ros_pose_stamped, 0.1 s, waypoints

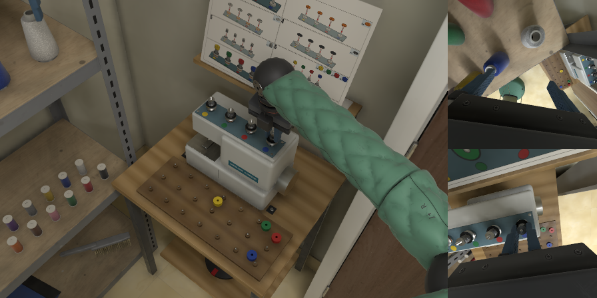R 828 -555 956, 13 -11 -98, -66 -75 0, 17. L 902 -10 1260, 0 0 -100, 0 -100 0, 110. Camera 178 -373 1715, 63 -6 -78, -7 -100 2
right_pose: {position: {x: 0.8283, y: -0.5554, z: 0.9560}, orientation: {x: 0.932, y: -0.352, z: 0.082, w: 0.031}}
right_gripper: {position: 0.0170}
left_pose: {position: {x: 0.9016, y: -0.0096, z: 1.2600}, orientation: {x: -1.000, y: 0.000, z: 0.000, w: 0.001}}
left_gripper: {position: 0.1100}

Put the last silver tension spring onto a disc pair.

right_pose: {position: {x: 0.8278, y: -0.5552, z: 0.9522}, orientation: {x: 0.932, y: -0.352, z: 0.082, w: 0.031}}
right_gripper: {position: 0.0101}
left_pose: {position: {x: 0.9017, y: -0.0094, z: 1.2600}, orientation: {x: -1.000, y: 0.000, z: 0.000, w: 0.000}}
